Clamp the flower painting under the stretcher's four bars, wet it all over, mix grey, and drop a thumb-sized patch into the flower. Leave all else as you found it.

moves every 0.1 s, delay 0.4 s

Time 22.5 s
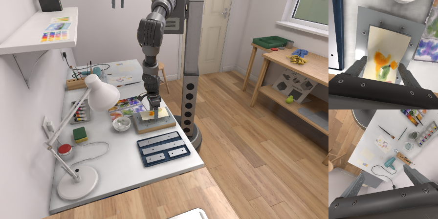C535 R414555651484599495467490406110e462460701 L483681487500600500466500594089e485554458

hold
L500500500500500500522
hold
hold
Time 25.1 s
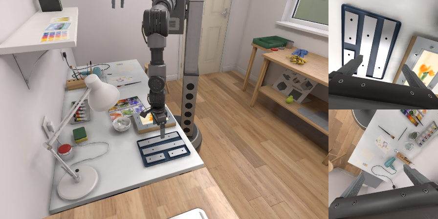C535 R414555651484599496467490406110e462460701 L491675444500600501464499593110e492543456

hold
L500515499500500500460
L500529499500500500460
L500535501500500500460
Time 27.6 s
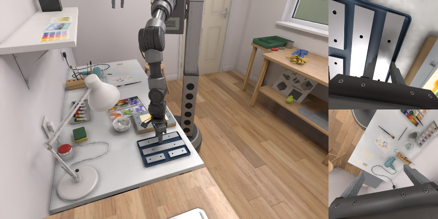C535 R414555651484599495467490406110e462460701 L492691444500600500464500593037e486560459

L497469527501501500500
L495474540
L493483548501502500500
L493492550
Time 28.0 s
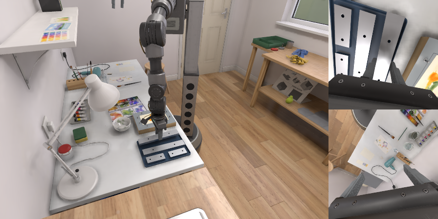C535 R414555651484599496467491406110e462460701 L491684445500600500464500593037e488554458

L494501543500502500500
L497509530
L498511516
L499507507
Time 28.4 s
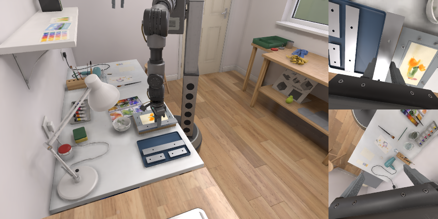C535 R415555651484599496467490406110e462460701 L490675460500600500466500594037e492543456

L500502501
hold
hold
hold
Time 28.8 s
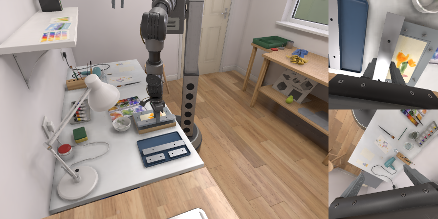C535 R414555651484599496467490406110e462460701 L488678471500600500467500594037e490546456

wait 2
L500504501
L500509501
L500512501
L501511500
L500510501
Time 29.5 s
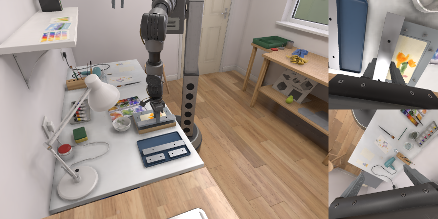C535 R414555651484599496467490406110e462460701 L488678471500600500467500594037e489547457

L500510500
L500511500
L500514501
L500514501
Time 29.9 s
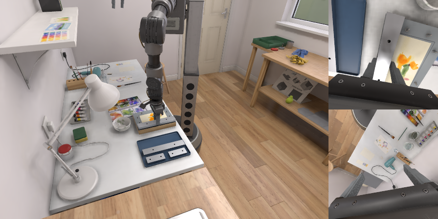C535 R414555651484599495467490406110e462460701 L488682471500600500467500594037e488551457

L500513501
hold
hold
L500510501501500500500
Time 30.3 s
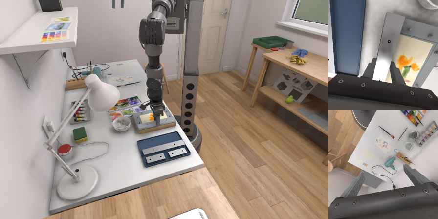C535 R415555652484599495467490406110e462460701 L488684471500600499467501594038e487553458

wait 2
L500504501
L500499501
L500497501
hold
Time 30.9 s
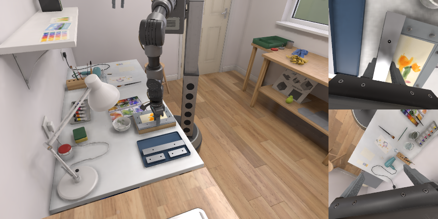C535 R415555652484599495467490406110e462460701 L488684471500600499467501594037e487553458

hold
hold
L500498501501500500513
hold
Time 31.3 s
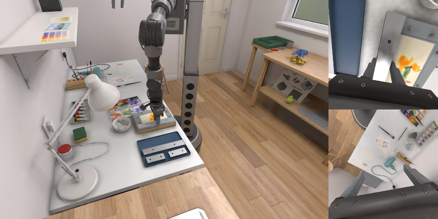C535 R414555651484599496467491406110e462460701 L488684471500600499467500594037e487553458

hold
hold
hold
hold
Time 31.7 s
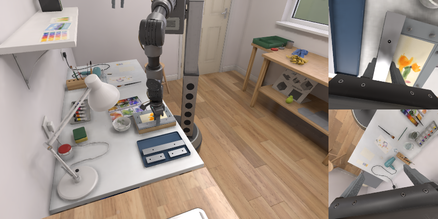C535 R414555651484599495467490406110e462460701 L488684471500600499467501594037e487553458

L500493500
L500481500
L502470492
L505467480
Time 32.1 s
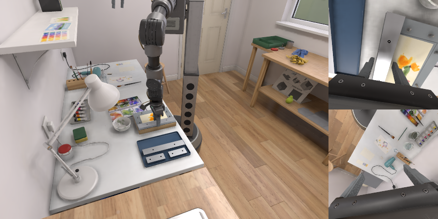C535 R415555651484599495467490406110e462460701 L488684471500600500467500594050e487552458

L509474466
L511487456
L513499449500501500500
L513507447
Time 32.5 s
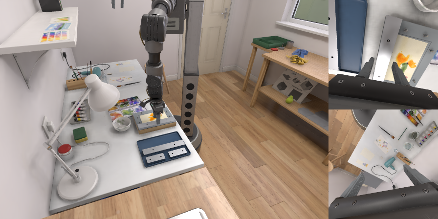C535 R414555651484599496467491406110e462460701 L489676469500600500467500594050e491542456

L513510448
L512510450
L511507457
L509504466
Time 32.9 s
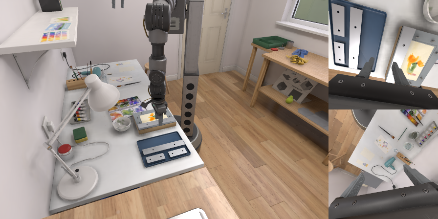C535 R415555652484599495467490406110e462460701 L492671455500600500467500594050e493538456

L505502479
L502501490
hold
L500500500500501500500
